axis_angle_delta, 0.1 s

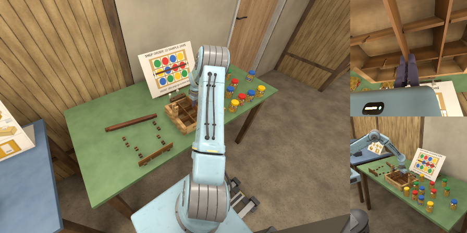R 520 -360 75, -1 0 -100, 5 100 0, 3. Base. Camera 5 140 752, 55 -38 -75, -57 -82 0

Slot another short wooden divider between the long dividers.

position: 0.0 0.0 -1.5; gripper: 0.0
